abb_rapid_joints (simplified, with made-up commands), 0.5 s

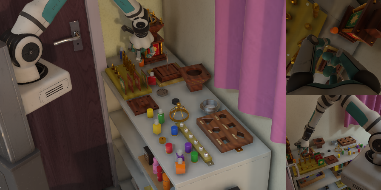R joints 1 49 95 49 25 3, 701 75 106, 31 32 -90, 69 -72 -2, 31, tips 0 -26 146, -21 7 88, -10 -13 112, -16 22 147, -39 -13 146. Torso joints 766. Base. Camera -594 -1286 1115, 57 61 -55, 69 -72 -8
MoveAbsJ [0.7,48.9,95.0,49.0,25.4,2.7], v10, fine, tool0;
g_MoveTo 30.5;
Set_thumb [0.0,-26.4,146.3];
Set_index [-21.3,7.1,87.7];
Set_middle [-10.3,-13.3,112.2];
Set_ring [-15.6,21.5,146.9];
Set_little [-38.7,-12.9,146.5];
Set_torso [766.2];
Set_base [0.0,0.0,0.0];

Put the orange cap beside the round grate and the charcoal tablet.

MoveAbsJ [-2.7,51.9,91.5,52.5,20.0,9.3], v100, fine, tool0;
g_MoveTo 32.5;
Set_thumb [0.0,-26.3,146.3];
Set_index [-20.1,6.6,93.4];
Set_middle [-11.5,-16.4,104.8];
Set_ring [-15.4,21.4,146.8];
Set_little [-38.6,-13.0,146.4];
